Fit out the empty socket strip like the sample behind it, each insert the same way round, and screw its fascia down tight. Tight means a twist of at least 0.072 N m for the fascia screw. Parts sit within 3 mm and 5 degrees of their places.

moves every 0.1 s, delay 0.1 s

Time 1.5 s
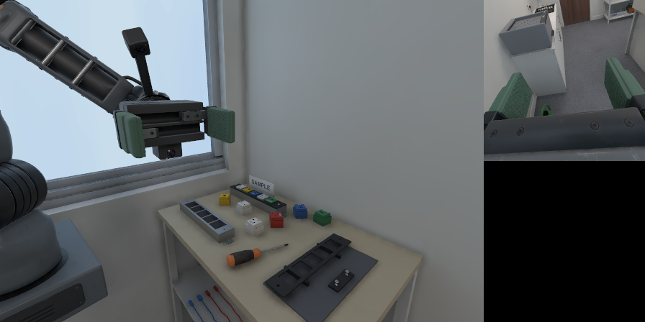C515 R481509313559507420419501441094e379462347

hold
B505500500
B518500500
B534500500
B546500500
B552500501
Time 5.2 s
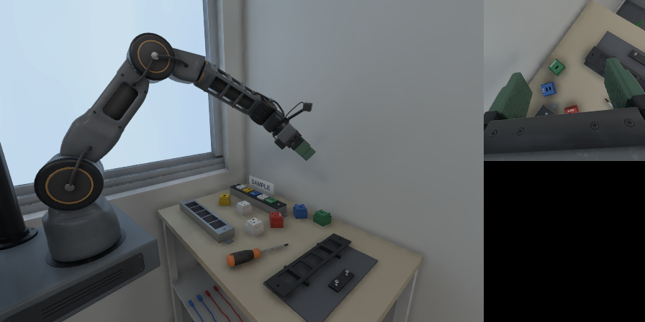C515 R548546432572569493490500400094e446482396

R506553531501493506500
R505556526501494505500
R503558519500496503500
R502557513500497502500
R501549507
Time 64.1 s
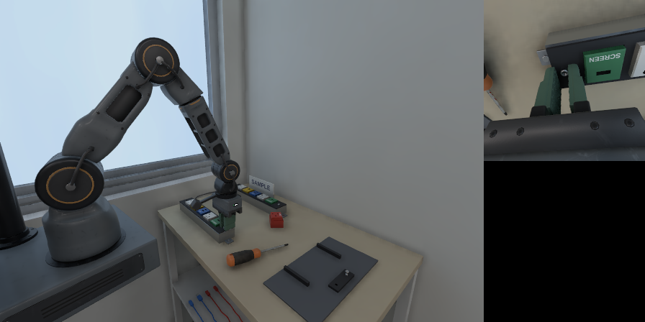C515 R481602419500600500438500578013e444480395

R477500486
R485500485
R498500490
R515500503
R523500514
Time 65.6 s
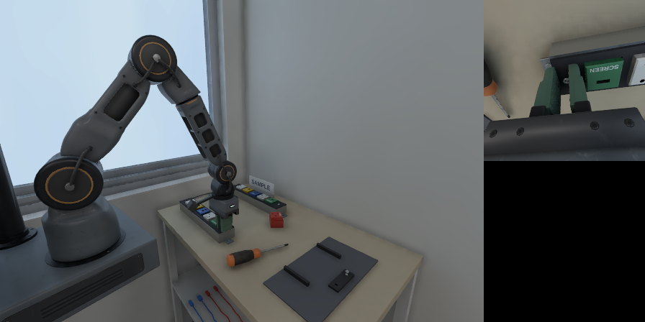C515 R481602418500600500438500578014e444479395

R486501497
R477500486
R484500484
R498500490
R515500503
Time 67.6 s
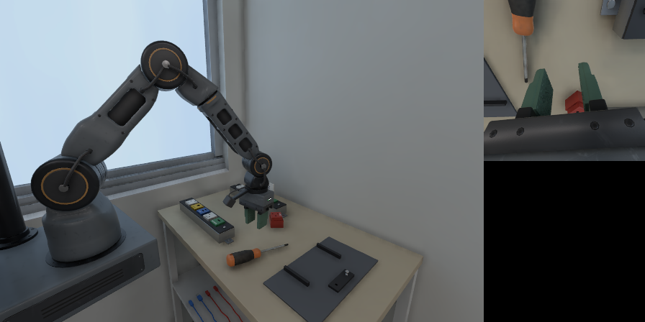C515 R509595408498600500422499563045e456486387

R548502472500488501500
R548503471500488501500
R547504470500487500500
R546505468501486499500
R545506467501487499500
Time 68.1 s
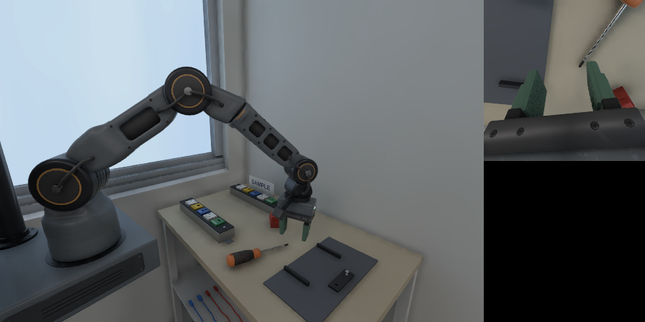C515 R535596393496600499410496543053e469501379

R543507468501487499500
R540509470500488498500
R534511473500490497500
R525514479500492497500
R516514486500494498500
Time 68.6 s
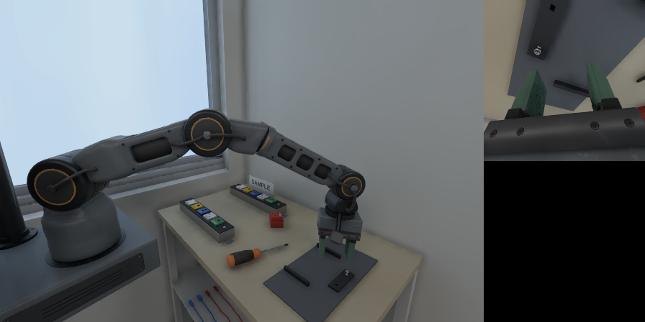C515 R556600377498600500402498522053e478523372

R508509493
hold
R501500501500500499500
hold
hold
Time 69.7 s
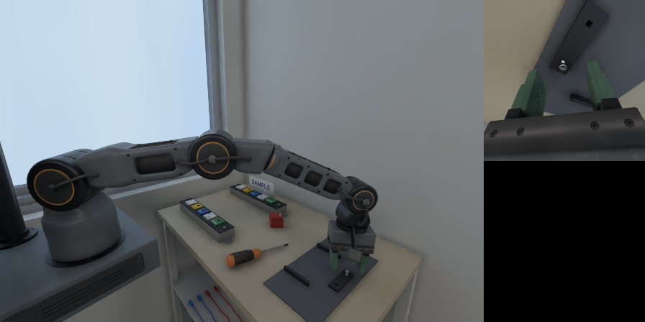C515 R560606375500600500402500518050e479529371

R499504500500500500460
R500501500500500500460
hold
hold
hold
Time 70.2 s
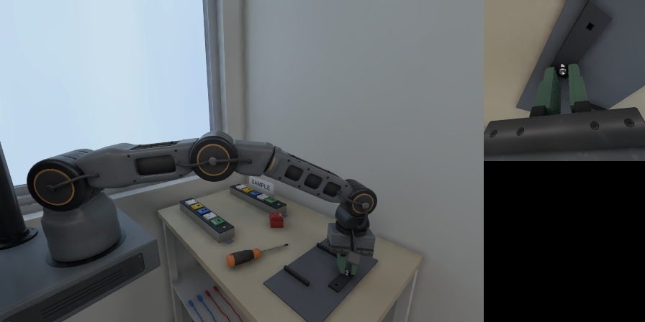C515 R559607375500600500402500518008e479530371

hold
hold
R500499500
R500496500
R499491502500501500500
R492484513500502500500
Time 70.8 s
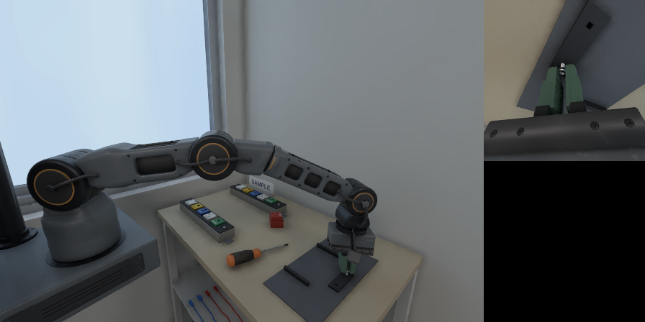C515 R559606375500600500402500518008e479529371

R484480526500504500500
R475481539500506500500
R469485547500507500500
R465489550500507500500
R463491550500507500500
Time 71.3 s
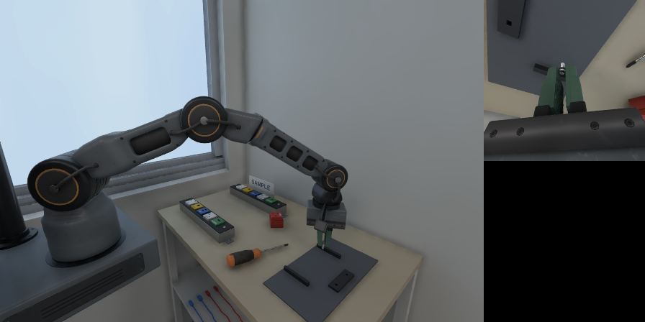C515 R547597392501600500404501528008e474511379

R462493549500507501500
R461493548500508501500
R459494546500508501500
R458495545501507500500
R457496544501507500500
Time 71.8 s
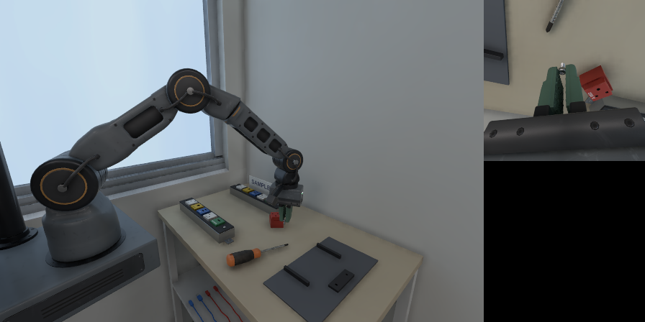C515 R525593418500600499409500541008e463496391

R455496543500508501500
R454497542500508501500
R453497541500508500500
R452497539500508500500
R451498538500508500500
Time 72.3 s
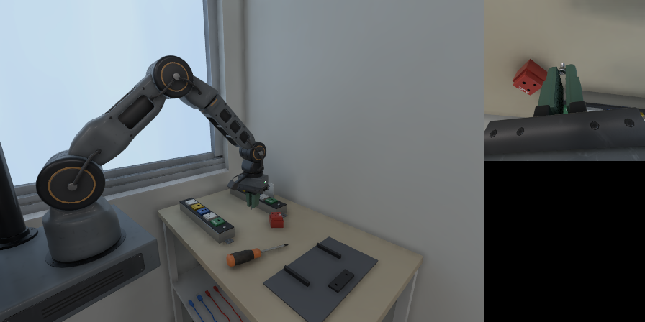C515 R498591442501600500417501555008e447486403

R450499537501508501500
R449499536501508501500
R449499534500508500500
R447500532500508500500
R446501531500508500500
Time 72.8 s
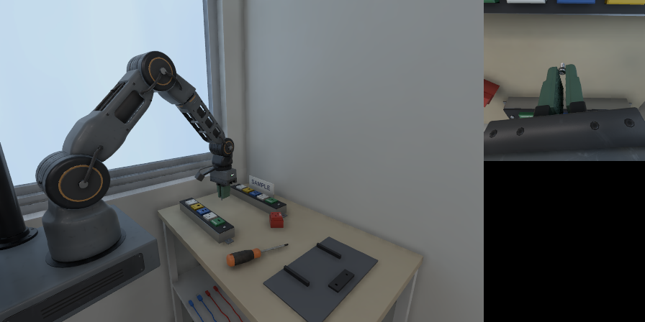C515 R469591460501600500426501567008e433482411

R446503530500508501500
R446505528500508501500
R447506525501508500500
R457508520501507500500
R469509514500505501500
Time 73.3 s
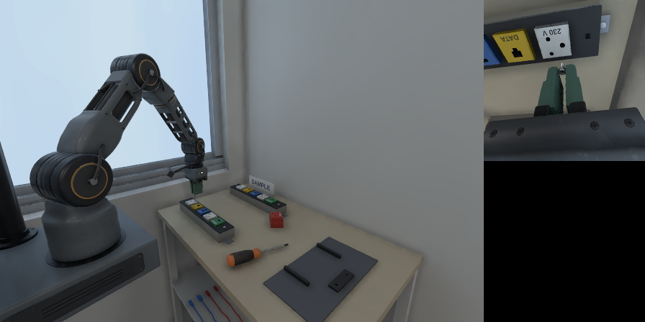C515 R443593472501600500435500576008e423482417

R484508508500503501500
R495504503
R500502500
R501502500
hold
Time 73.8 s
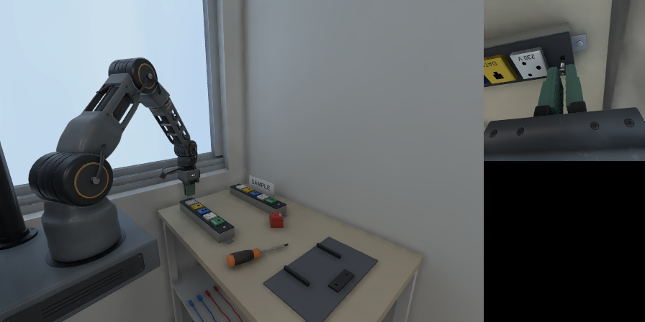C515 R437596475500600500438500579008e419484420

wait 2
R500501500
R500503499
R500505499
R500505499
R500505500
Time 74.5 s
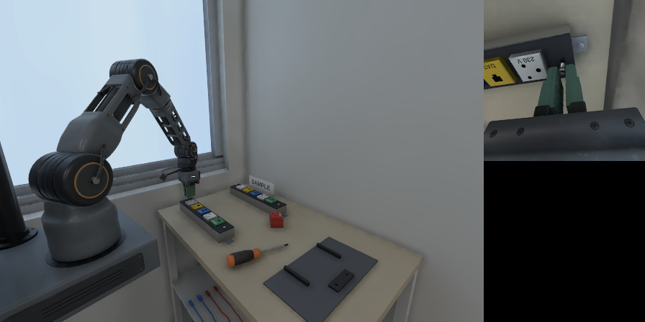C515 R437598475500600500438500579008e420484421

R500504500
R500503500
R500503500
R500503500
R500503500
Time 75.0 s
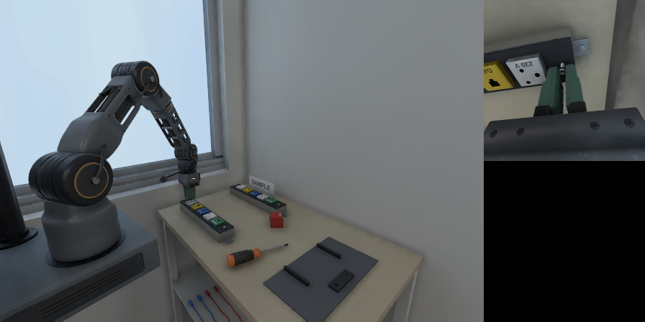C515 R437600475500600500438500579008e420486422

R500503500
R500503500
R500503500
hold
hold
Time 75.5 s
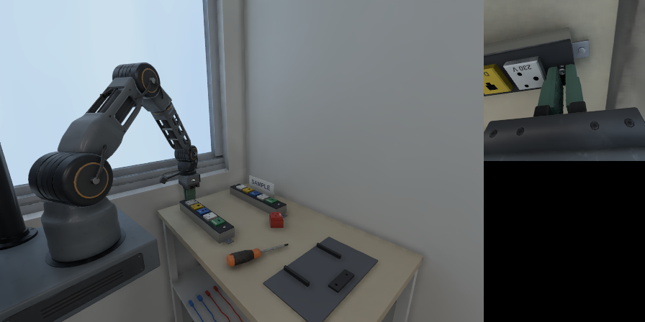C515 R437601475500600500438500579008e420486423

R500501500500500500510
R500500500500500500505
R499500501
R495500502
R487500495
R480500487
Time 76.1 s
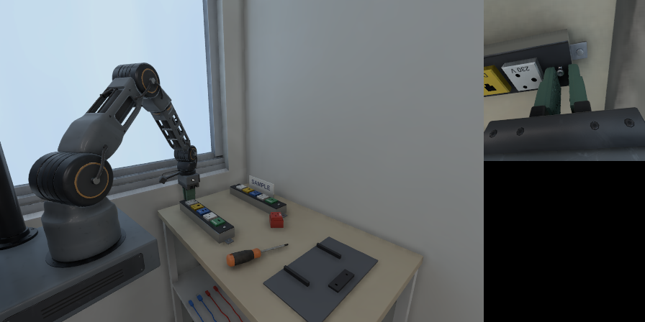C515 R435601474500600500438500579014e419486423

R486499486
R499500490
R515500503
R523501514
R516501515
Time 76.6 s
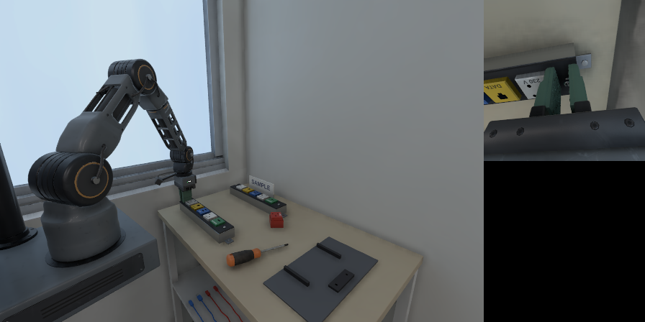C515 R436601473500600500438500578014e420485422

R502500509
R486500497
R478500486
R484500484
R498500490
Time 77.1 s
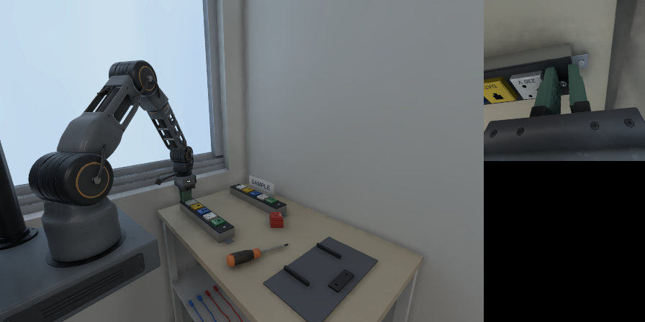C515 R432601471500600500438500579013e418484422

R515500503
R523500514
R516501515
R502501510
R486500497
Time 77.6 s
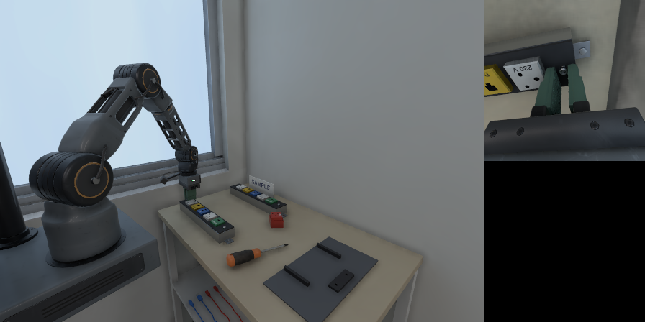C515 R437602475500600500438500579013e420486423

R478500485
R484500484
R499500490
R516500503
R523500514
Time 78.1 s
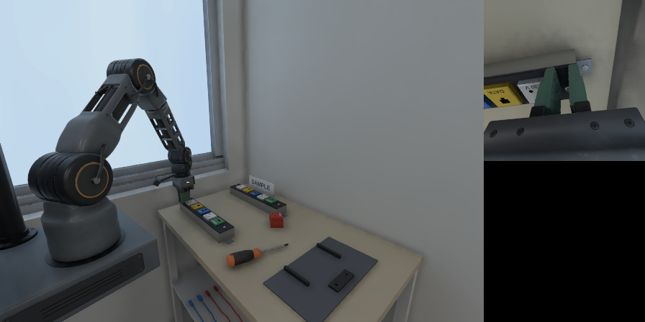C515 R434602471500600500438500578014e419485422

R516500515
R502501509
R485500497
R478500486
R485500484
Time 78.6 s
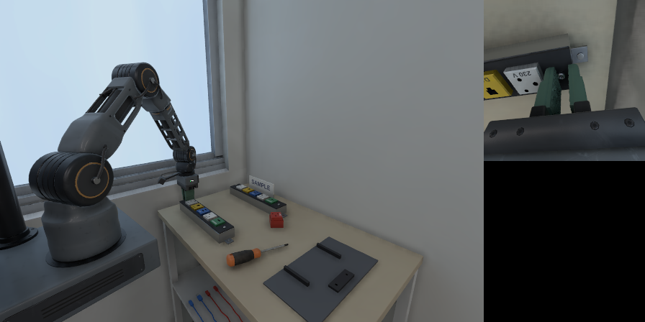C515 R434602473500600500438500579014e419486423

R499501490
R515501503
R523501514
R516501515
R502501510
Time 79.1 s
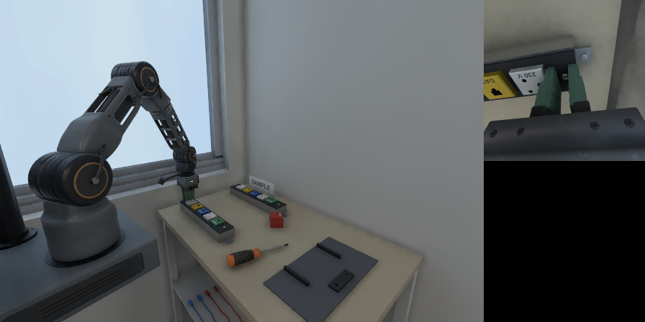C515 R437601474499600500438499579014e420486423

R500501500500500500500
hold
hold
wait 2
R500497500
R499495501
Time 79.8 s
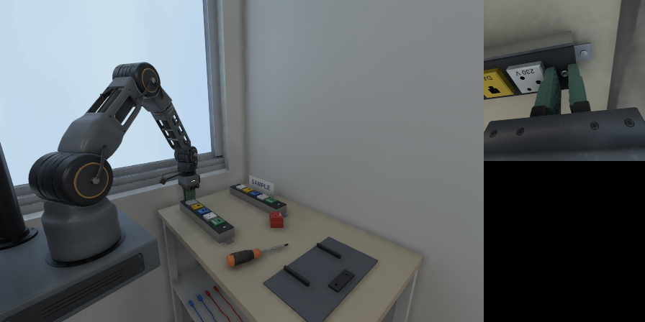C515 R437602474499600500438499579013e420486423

R499492501
R500491501
R500494500
hold
hold
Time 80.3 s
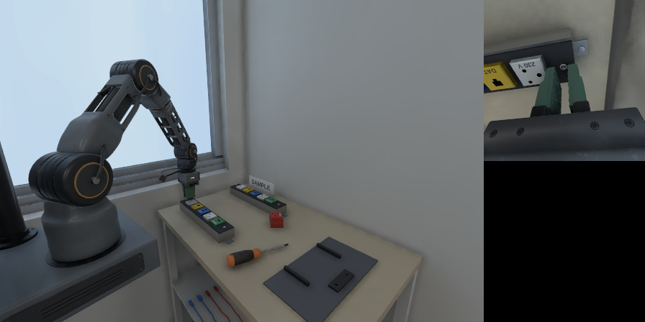C515 R436598474499600500438500579013e420484421

hold
R507493497502507502533
R514487492504515504500
R521489487505521507500
R524494484505526509500
R526497483505528510500
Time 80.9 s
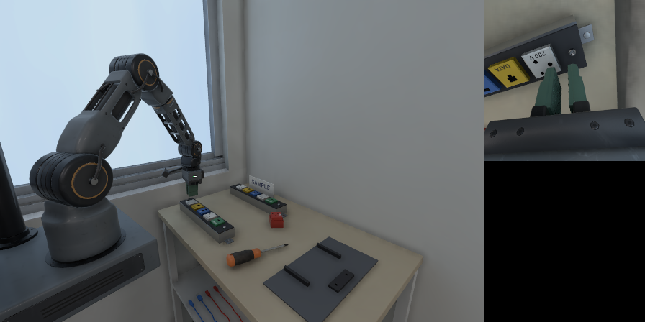C515 R443594470492599507459491591019e425481415

R526497481505528509500
R525498481505528509500
R524499481505528509500
R523499480505528508500
R523498479505528508500
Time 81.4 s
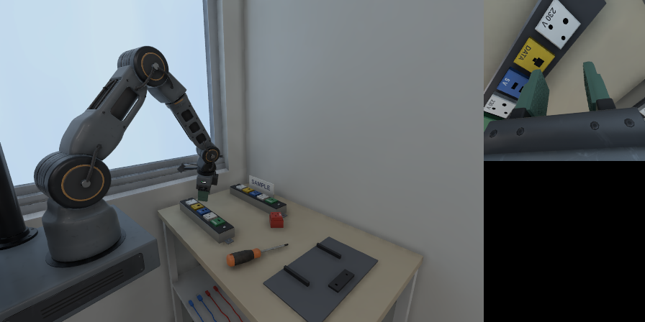C515 R456593462483596521507480598046e432480408

R522498478505528508500
R522499477505529507500
R520500477504529507500
R520500476504528507500
R520499475505528507500
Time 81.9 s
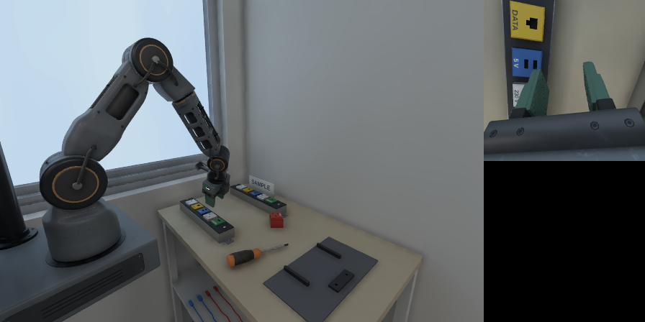C515 R469592449486591540563477574046e439478398

R519499475505529507500
R518500474504529506500
R518500473504529506500
R517500472504529506500
R516500471504529506500
